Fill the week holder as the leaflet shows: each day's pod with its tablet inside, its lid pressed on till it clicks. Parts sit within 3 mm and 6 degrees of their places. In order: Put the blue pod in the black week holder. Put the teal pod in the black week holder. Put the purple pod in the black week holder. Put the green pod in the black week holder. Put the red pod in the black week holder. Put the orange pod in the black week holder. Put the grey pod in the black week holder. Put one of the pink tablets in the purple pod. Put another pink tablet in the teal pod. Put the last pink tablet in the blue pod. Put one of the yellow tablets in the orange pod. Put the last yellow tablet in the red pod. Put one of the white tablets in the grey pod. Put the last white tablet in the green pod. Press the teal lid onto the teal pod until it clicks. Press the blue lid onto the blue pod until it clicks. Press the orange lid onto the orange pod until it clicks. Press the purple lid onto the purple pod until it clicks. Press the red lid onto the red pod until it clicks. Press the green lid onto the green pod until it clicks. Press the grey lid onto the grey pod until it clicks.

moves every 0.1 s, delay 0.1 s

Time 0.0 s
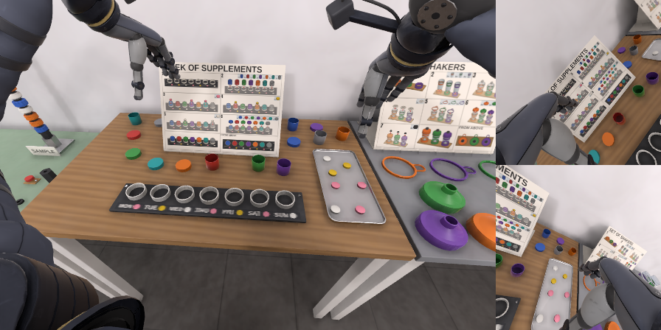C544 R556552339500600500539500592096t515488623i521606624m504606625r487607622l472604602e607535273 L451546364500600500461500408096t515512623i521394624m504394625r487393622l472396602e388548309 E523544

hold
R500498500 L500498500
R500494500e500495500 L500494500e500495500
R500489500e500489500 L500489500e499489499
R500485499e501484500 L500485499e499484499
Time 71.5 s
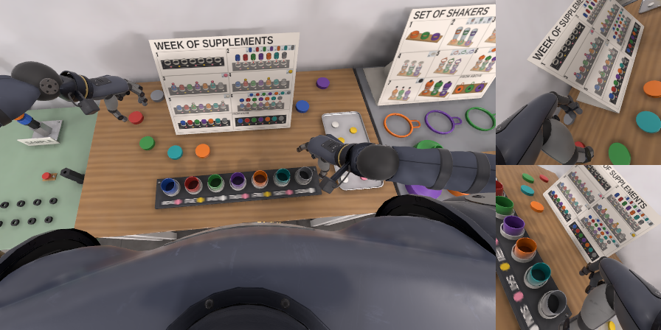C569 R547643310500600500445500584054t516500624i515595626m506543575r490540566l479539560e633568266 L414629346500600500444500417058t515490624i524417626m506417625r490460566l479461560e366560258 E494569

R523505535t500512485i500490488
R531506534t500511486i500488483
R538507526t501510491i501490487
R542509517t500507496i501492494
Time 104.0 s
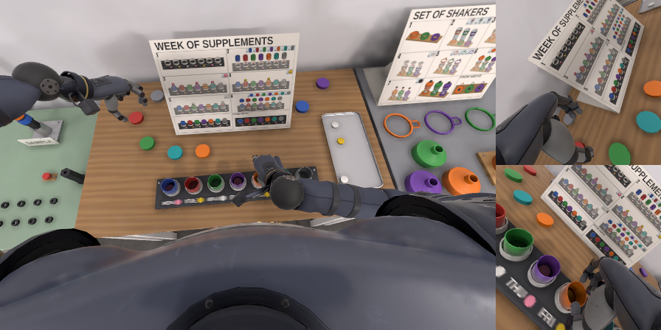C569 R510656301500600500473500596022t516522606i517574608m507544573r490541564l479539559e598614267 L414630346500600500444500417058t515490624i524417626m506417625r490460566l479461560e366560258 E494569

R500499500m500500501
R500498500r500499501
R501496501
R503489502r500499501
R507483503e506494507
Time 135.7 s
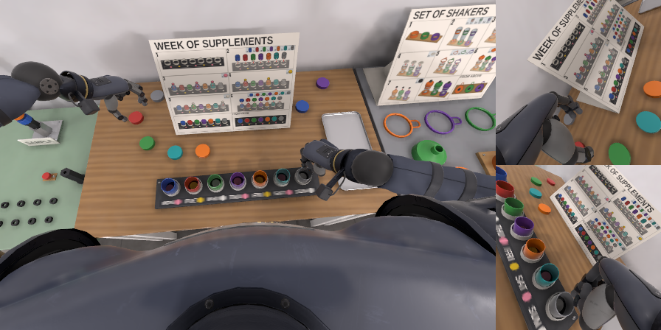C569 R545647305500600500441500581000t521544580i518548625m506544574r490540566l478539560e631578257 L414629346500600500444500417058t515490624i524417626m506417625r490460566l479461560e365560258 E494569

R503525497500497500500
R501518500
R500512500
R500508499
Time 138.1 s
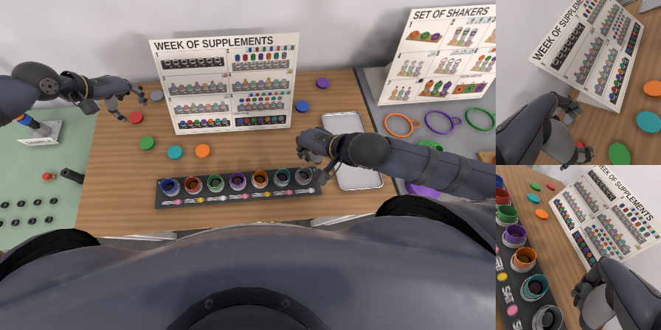C569 R539640314500600500438500579000t521544580i518548625m506544574r490540566l478539560e629581262 L414630346500600500444500417058t515490624i524417626m506417625r490460566l479461560e365560258 E494569

R455495507
R455502493
R459508478
R467515468
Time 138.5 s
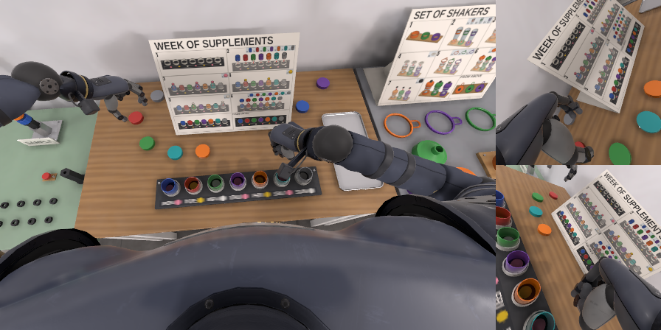C569 R520639313500600500438500579000t521544580i518548625m506544574r490540566l478539560e614599270 L414630346500600500444500417058t515490624i524417626m506417625r490460566l479461560e366559258 E494569

R476521465
R486527474
R493529485
R498526493
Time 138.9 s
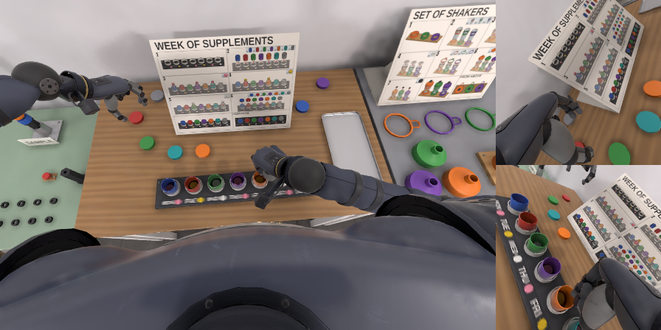C569 R511650301500600500438500579000t521544580i518548625m506544574r490540566l478539560e604611264 L414630346500600500444500417058t515490624i524417626m506417625r490460566l479461560e366560258 E494569

R500521498
R500515500e501499500
R500510500e501499501
R501506500
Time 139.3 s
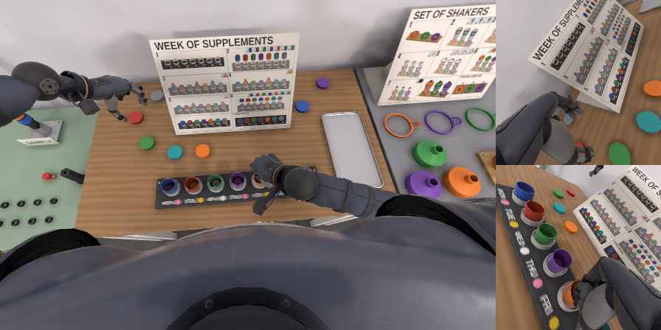C569 R510658300500600500438500579000t521544580i518548625m506544574r490540566l478539560e604611261 L414630346500600500444500417058t515490624i524417626m506417625r490460566l479461560e366560258 E494569

R501504500
R501502501
R501502502i499501500
R501502502
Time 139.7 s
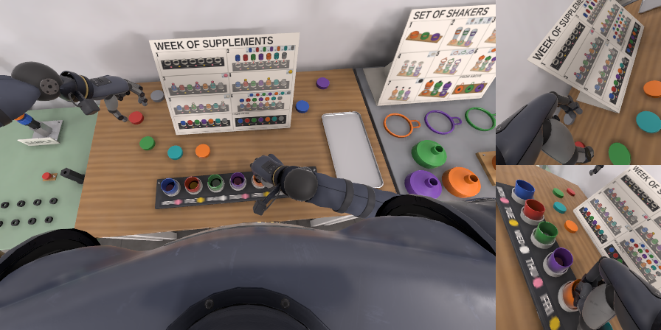C569 R510659301499600500438499579000t521544580i518547624m506544574r490540566l478539560e604611261 L414630346500600500444500417058t515490624i524417626m506417625r490460566l479461560e366560258 E494569

R501500502
R501492502
R501482501
R500477502
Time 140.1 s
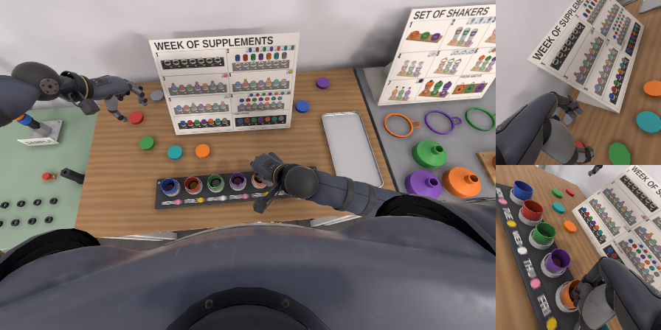C569 R510656301500600500438500579000t521544580i518546624m506544574r490540566l478539560e604611261 L414630346500600500444500417058t515490624i524417626m506417625r490460566l479461560e366560258 E494569

R499477505i500502501
R498482510
R497488514
R498494510
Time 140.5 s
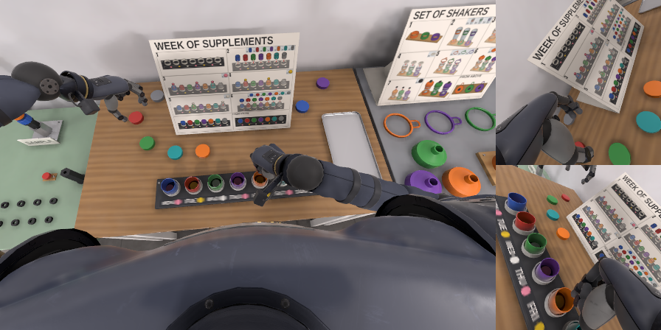C569 R510648304500600500438500579000t521544580i518547624m506544574r490540566l478539560e603611265 L414630346500600500444500417058t515490624i524417626m506417625r490460566l479461560e366560258 E494569

hold
hold
hold
hold
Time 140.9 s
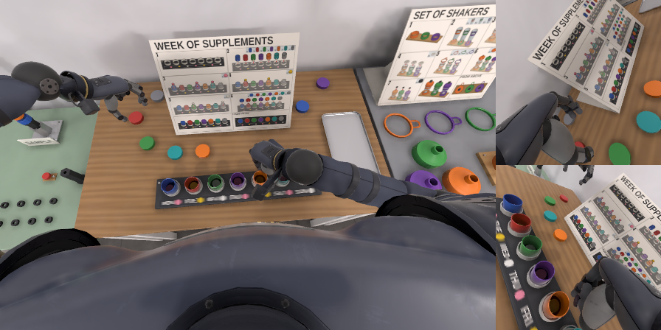C569 R509647306500600500438500579000t521544580i518548625m506544574r490540566l478539560e602611267 L414630346500600500444500417058t515490624i524417626m506417625r490460566l479461560e366560258 E494569

R492493499500497500500
R483486497500494500500
R472485496500492500500
R462488494500491500500
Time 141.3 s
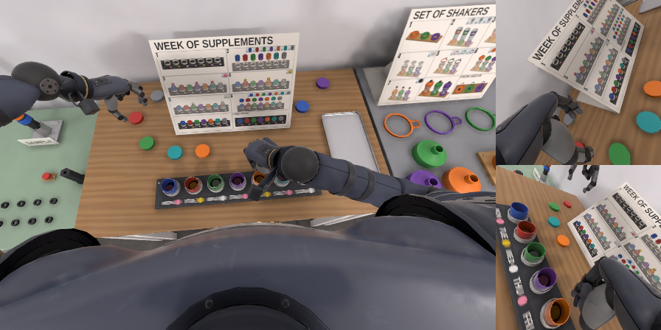C569 R504643305500600500434500575000t521544580i518548625m506544574r490540566l478539560e599612270 L414630346500600500444500417058t515490624i524417626m506417625r490460566l479461560e365560258 E494569

R454492492500490500500e457513522
R450494492500489500500e452511521
R448496492500490500500e450509517
R448497491500490500500
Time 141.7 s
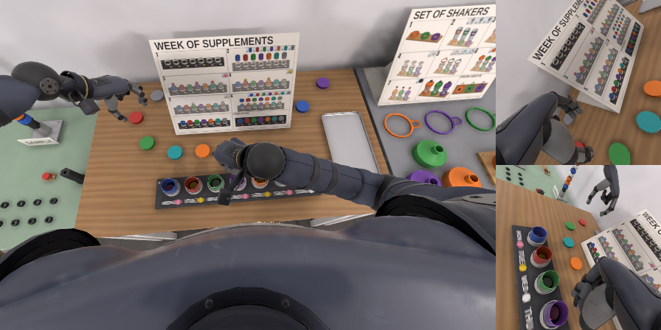C569 R484640302500600500423500564000t521544580i518548625m506544574r490540566l478539560e581618278 L414630346500600500444500417058t515490624i524417626m506417625r490460566l479461560e366560258 E494569

R448499491500490500500
R448501491500490500500
R448503491500489501500
R449505492500489501500
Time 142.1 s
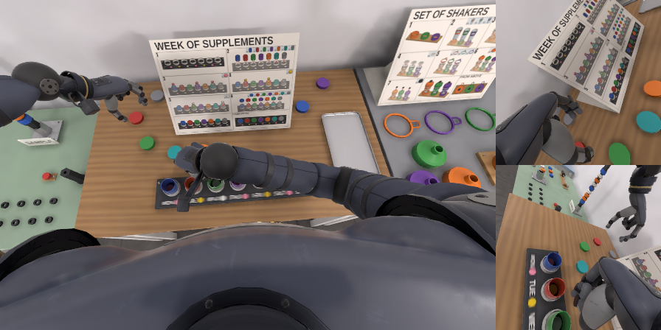C569 R460640298501600500414501551000t521544580i518548625m506544574r490540566l478539560e559620284 L414630346500600500444500417058t515490624i524417626m506417625r490460566l479461560e366560258 E494569

R450510491500490501500e462490513
R454515492500490501500e468482523
R471524496500490501500e485480526
R490531499500491501500e500484522
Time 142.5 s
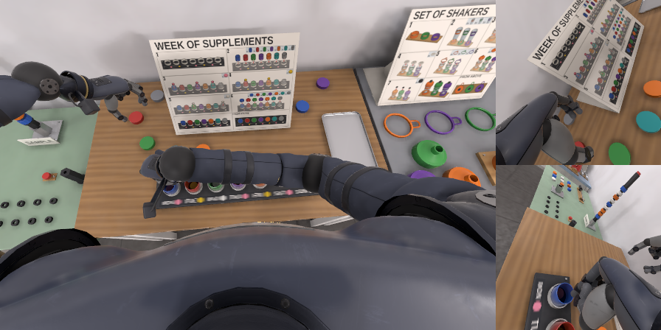C569 R439645294501600500407501536000t521544580i518548625m506544574r490540566l478539560e541615290 L414630346500600500444500417058t515490624i524417626m506417625r490460566l479461560e366560258 E494569

R500529500499492501500e506492513
R502522500499494501500
R502516500500497501500
R501511500
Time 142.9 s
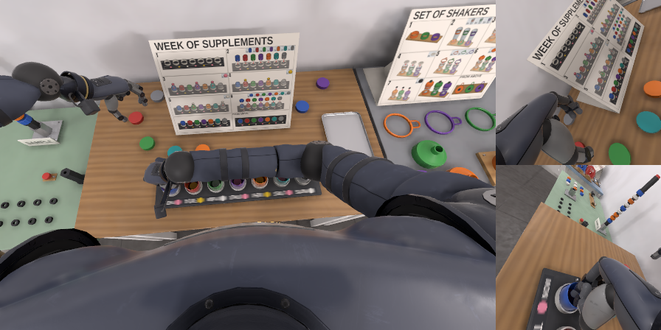C569 R438657294500600500403500525000t521544580i518548625m506544574r490540566l478539560e541610296 L414630346500600500444500417058t515490624i524417626m506417625r490460566l479461560e365560258 E494569

R500507501
R501504501
hold
R503502502i499501500
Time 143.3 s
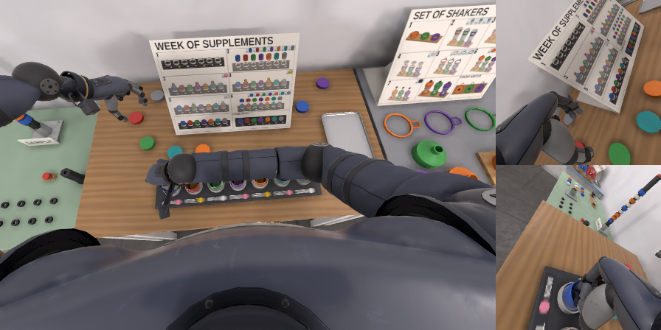C569 R438659294499600500403499525000t521544580i518547624m506544574r490540566l478539560e542611295 L414630346500600500444500417058t515490624i524417626m506417625r490460566l479461560e366560258 E494569

R503502503i499501500
R503501503
R502492502
R501482502i499503501
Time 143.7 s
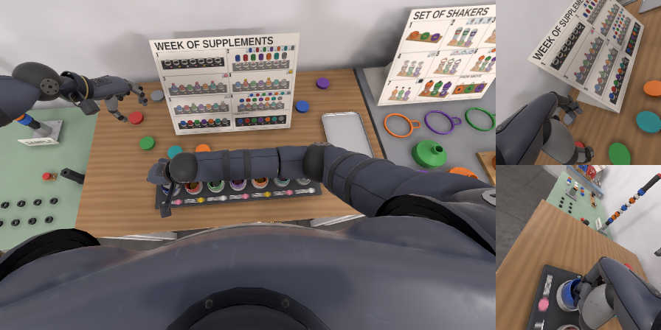C569 R439659295500600500403500525000t521544580i518546624m506544574r490540566l478539560e543611296 L414630346500600500444500417058t515490624i524417626m506417625r490460566l479461560e366560258 E494569

R498476502i500502501
R496477502e494486515
R492482506e490481520
R488488510e488485514
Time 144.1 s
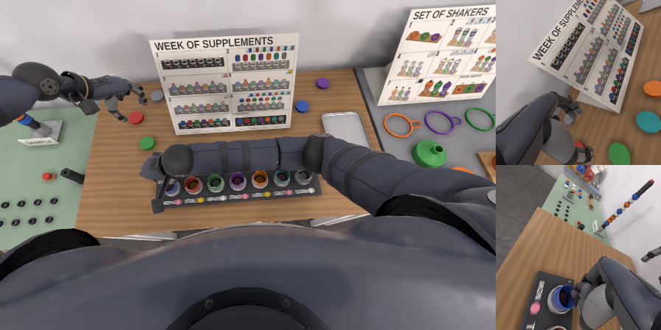C569 R437649296500600500403500525000t521544580i518548625m506544574r490540566l478539560e541608300 L414630346500600500444500417058t515490624i524417626m506417625r490460566l479461560e366560258 E494569

R491494507
hold
hold
hold
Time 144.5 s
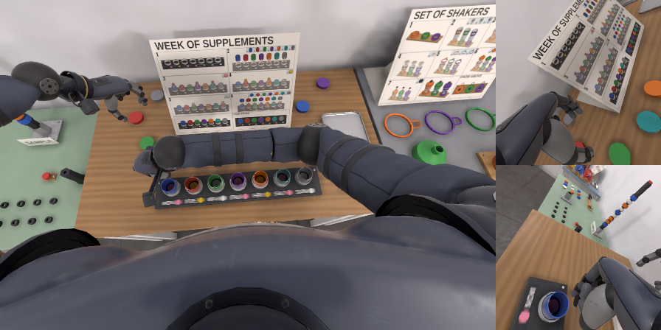C569 R435647298500600500403500525000t521544580i518548625m506544574r490540566l478539560e538603303 L414630346500600500444500417058t515490624i524417626m506417625r490460566l479461560e366560258 E494569

hold
hold
Rt500500502i499503501m500500501
Rt499498518i499517504m499501512
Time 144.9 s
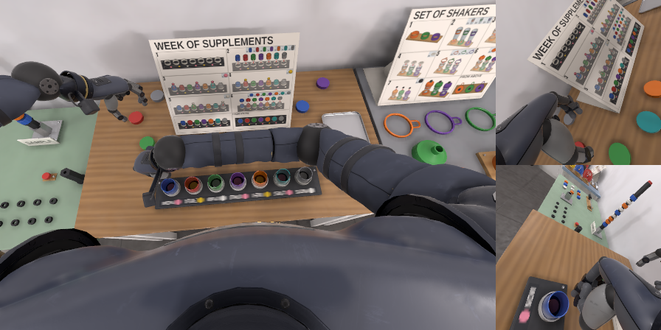C569 R435647298500600500403500525000t521544580i518548625m506544574r490540566l478539560e538603303 L414630346500600500444500417058t515490624i524417626m506417625r490460566l479461560e366560258 E494569

Rt497481538i501534504m499511532
Rt495458540i503546500m499541546l501500500
Rt495449522i503537497m501554535
Ri503522496m501543514
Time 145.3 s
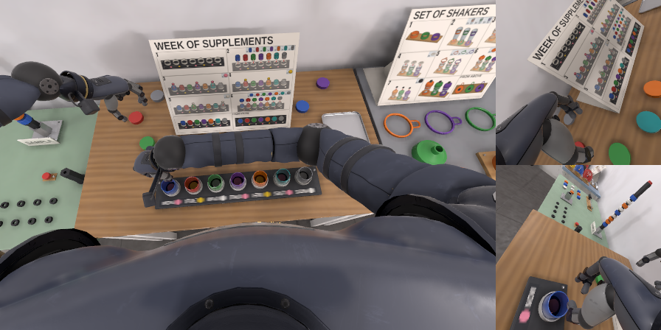C569 R434647298500600500403500525049t517515624i519589628m505569619r490540566l478539560e538604303 L414630346500600500444500417058t515490624i524417626m506417625r490460566l479461560e366560258 E494569

Rt499483498i505511497m501526502
Rt500493499
hold
hold
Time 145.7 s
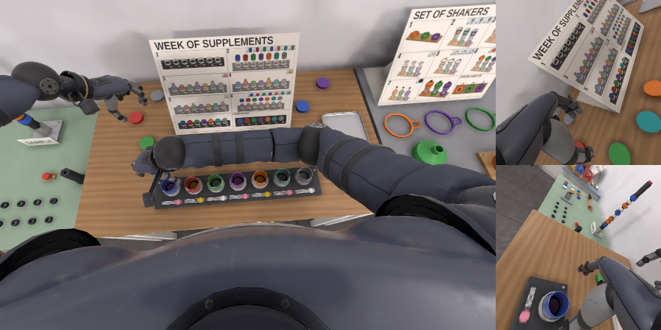C569 R435647298500600500403500525096t515488623i524604625m506606626r490540566l478539560e538604303 L414630346500600500444500417058t515490624i524417626m506417625r490460566l479461560e366560258 E494569

R501494507t500512501i500491500m500492499
R501489516500501500500t500516502i500488501m500488500e501486513
R502492526500502500500t500514501i500488500m500489500e502480519
R503499535500502500500t500505500i500491500m500488500e503484515
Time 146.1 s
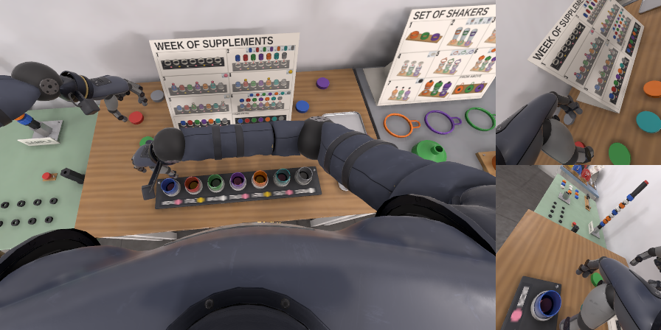C569 R435644303500600500403500526079t515501625i524594626m506597625r490540566l478539560e538601306 L414630346500600500444500417058t515490624i524417626m506417625r490460566l479461560e366560258 E494569

R503506541500503500500t500503500i500496500m500495500e503491509
R502511542500503500500t500503500i500497500m500495500e501494505
R502517536500503500500i500499500m500499500l501500499e499497502
R502521527t500505500i500498500m500498500r500500497l501501498
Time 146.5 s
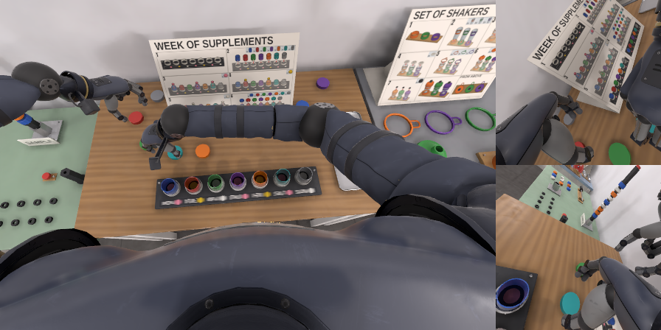C569 R436648321500600500405500530067t515506625i524587626m506588625r490540566l478539560e539596310 L414630346500600500444500417058t515490624i524417626m506417625r490460566l479461560e366560258 E494569

R501521516500502501500t500499500i499500500r500499500l501500500
R500518506t500503500i500497500m500497500r500500499l500500499
R500510502501501500500t500498500i500501500m501500500r500500501l500500501
R501503500t500503500i500499500m500498500
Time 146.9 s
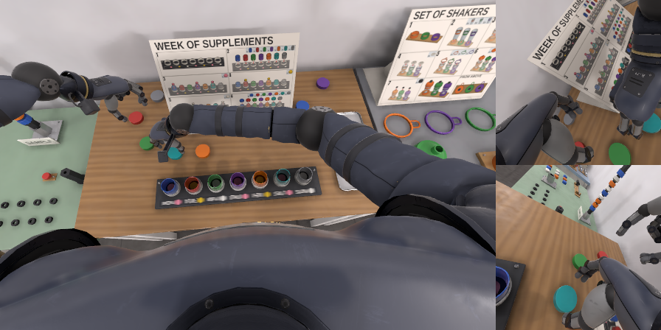C569 R436656327500600500405500533062t515508625i524585626m506586625r490540565l479539559e538597309 L414630346500600500444500417058t515490624i524417626m506417625r490460566l479461560e366560258 E494569

Rt500499500i500501500m500500499r500500501
Rm499500500
R500502500t500502500i500497500m500496500
R500510499i500496500
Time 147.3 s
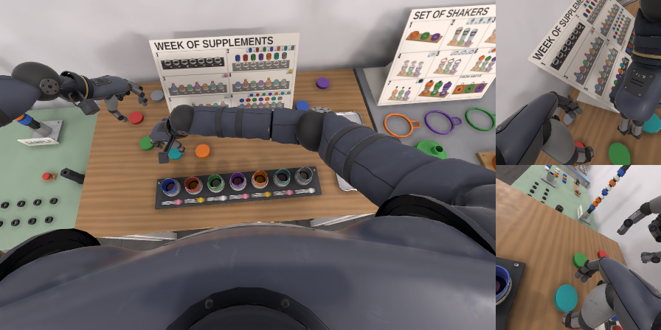C569 R436656327500600500406500533063t515508625i524586626m506586625r490540566l479539559e538597309 L414630346500600500444500417058t515490624i524417626m506417625r490460566l479461560e366560258 E494569

R500517499i500496500m500495500
R501518499t500503500i500495500m500495500
R500514499i500495500m500495500
R500508499t500503500i500495500m500495500
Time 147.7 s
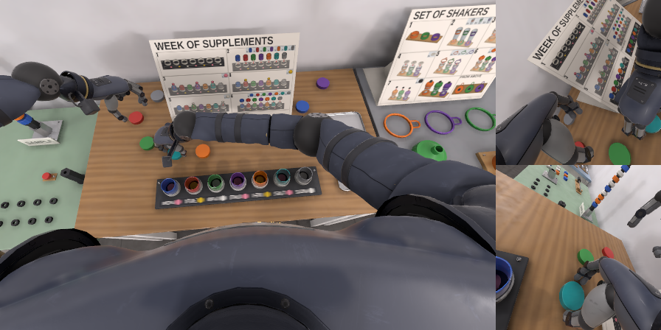C569 R436663327500600500406500533053t515512625i524580626m506579625r490540566l479539559e537599307 L414630346500600500444500417058t515490624i524417626m506417625r490460566l479461560e366560258 E494569

R500502500t500503500i500495500m500495500
Rt500504500i500495500m500495500
Rt500500499i500494500m501500500
Ri500494500m500501500
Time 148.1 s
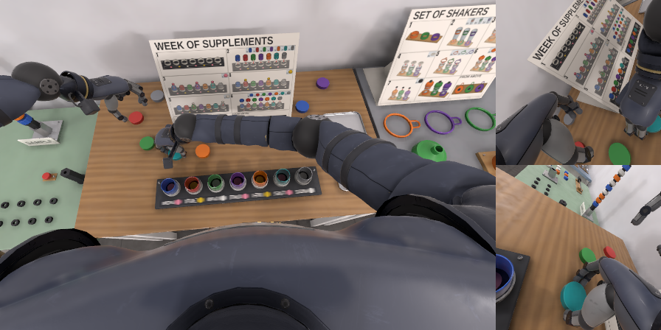C569 R436664327500600500406500533047t515512625i524575626m506574626r490540566l479539559e537600306 L414630346500600500444500417058t515490624i524417626m506417625r490460566l479461560e366560258 E494569

Rt500508499i500496499m500496499
R501499500t501523497i499491498m499489497r500500498l500500498
R502490500t503535492i498485496m499484495r500500497
R505479499500501500500t503536490i498482495m500483494r500500497l501500497
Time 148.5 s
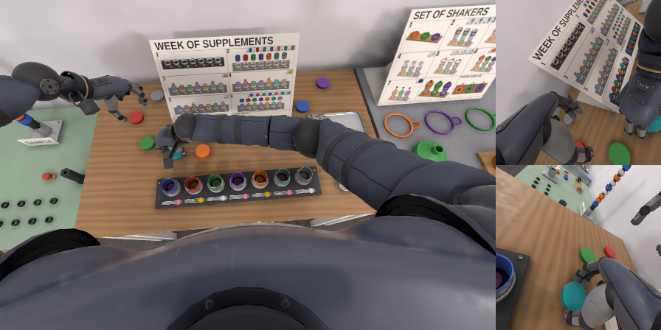C569 R437664326500600500406500533044t515514624i524573626m506573625r490540565l479539558e537600306 L414630346500600500444500417058t515490624i524417626m506417625r490460566l479461560e366560258 E494569

R514474496500502500500t503537490i498480495m500482494r500500497
R526474493m500481494r500500497l501501498
R536477490499501500500r500500497l500500498e539497509
R543480489499502500500r500500497l500500498e544497506
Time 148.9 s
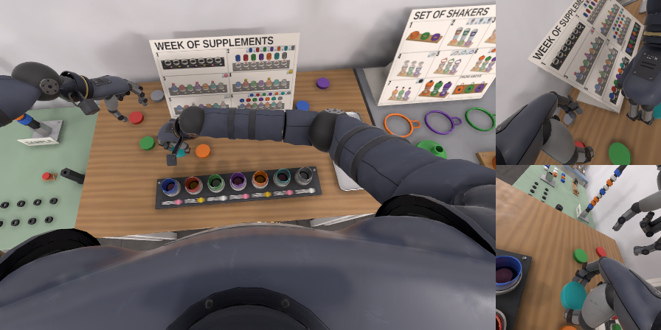C569 R445653324500600501406500535043t515515624i525573625m506572625r490540561l479540555e546599309 L414630346500600500444500417058t515490624i524417626m506417625r490460566l479461560e366560258 E494569

R547484488e547498501
R547487487500501500500r500501497l500501498e547497498
R548490487500502499500
R548492487
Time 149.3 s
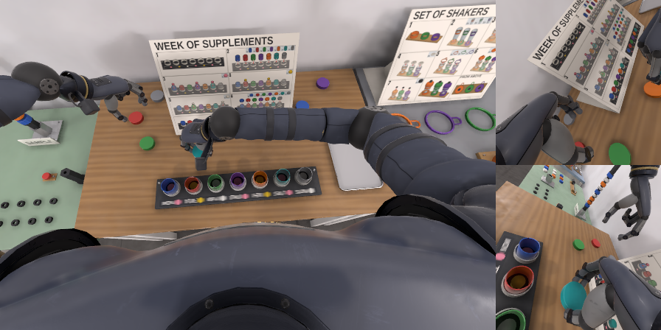C569 R465646319499600501407499538043t515515624i525572625m506572625r490541558l479540553e566598310 L414630346500600500444500417058t515490624i524417626m506417625r490460566l479461560e366560258 E494569

R548494487499501500500r499501499l500501499
R549495486499502500500
R549495487
R549497487499501499500r500502499l500501499
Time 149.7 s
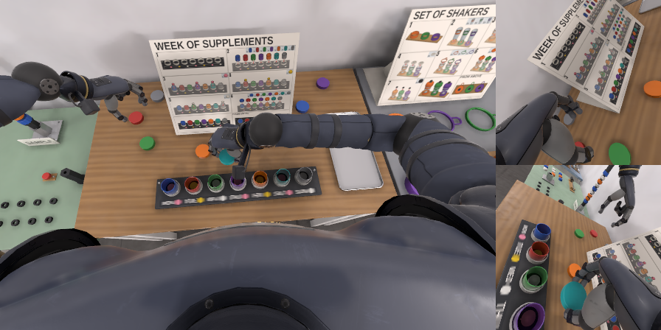C569 R487643313499600500408499540043t515515624i525572625m506572625r490541557l478541552e587596304 L414630346500600500444500417058t515490624i524417626m506417625r490460566l479461560e366560258 E494569

R548499487499501499500e546483478
R548500486500502500500e546479475
R548502487500502500500
R548504488
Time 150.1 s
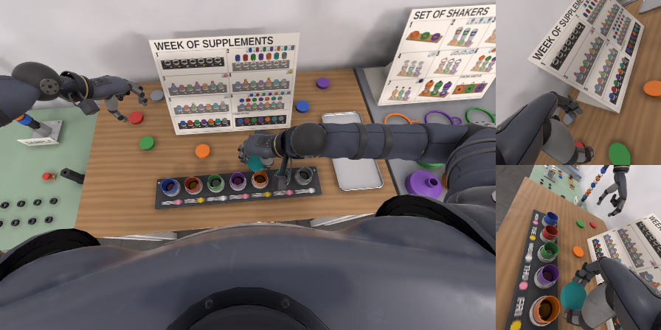C569 R508642307499600501410499543043t515515624i525572625m506572625r490543556l478542551e608588294 L414630346500600500443500417058t515490624i524417626m506417625r490460566l479461560e366559258 E494569

R543507488499501499500
R536510490500502499500
R524514493500502500500
R512515496
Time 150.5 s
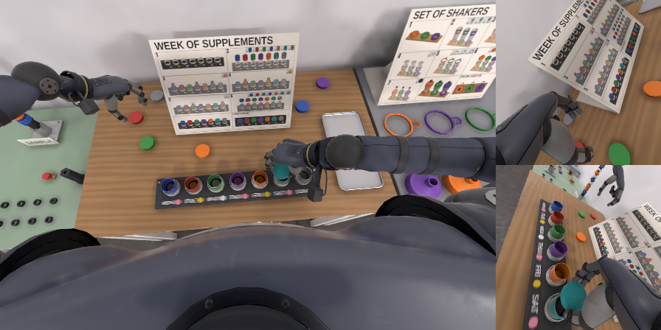C569 R526646303500600500411500545043t515515624i525572625m506572625r490543556l478542551e624578281 L414629346500600500444500417058t515490624i524417626m506417625r490460566l479461560e365560258 E494569

R504510499
hold
hold
hold
R500503501
